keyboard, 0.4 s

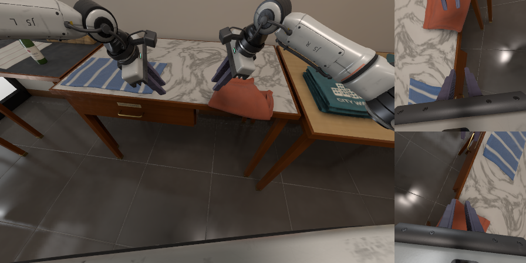R 70 331 484, -36 88 31, -11 -37 92, 26. L -129 330 460, 28 88 39, 12 37 -92, 26. Base. Head -5 52. Camera 635, 0 79 62, 100 0 0

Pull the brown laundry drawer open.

R> d4 f2 s1 i1 L> a6 f5 w1 i1
